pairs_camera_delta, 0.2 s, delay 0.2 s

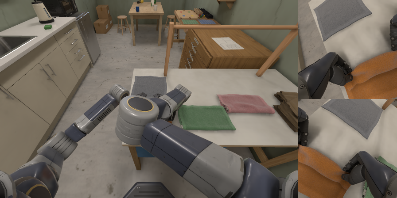R 95 129 694, -16 93 34, 0 -34 94, 7, tips 15 27 126, 21 49 125, 4 50 125, -13 48 122, -28 49 109. L -84 124 699, 16 92 35, 0 35 -94, 7, tips 14 -27 126, 21 -49 125, 4 -49 125, -12 -47 122, -28 -49 109. Base. Head 0 48. Camera 1418, 0 -67 -74

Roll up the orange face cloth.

R: position x=+0 y=+3 z=+0 rotation rx=-0.1 ry=+0.0 rz=+0.0 grip=-7 thumb thumb_x=+6 thumb_y=+52 thumb_z=-27 index index_x=-3 index_y=-24 index_z=-13 middle middle_x=+1 middle_y=-12 middle_z=-7 ring ring_x=+0 ring_y=-1 ring_z=+0 little little_x=+0 little_y=+0 little_z=+0 | L: position x=+0 y=+4 z=+1 rotation rx=-0.2 ry=+0.0 rz=+0.0 grip=-7 thumb thumb_x=+7 thumb_y=-51 thumb_z=-26 index index_x=-3 index_y=+24 index_z=-13 middle middle_x=+1 middle_y=+12 middle_z=-6 ring ring_x=+0 ring_y=+0 ring_z=+0 little little_x=+0 little_y=+0 little_z=+0 | base forward=+0 left=+0 turn_left=+0.0 | head pan=+0.1 tilt=+0.0
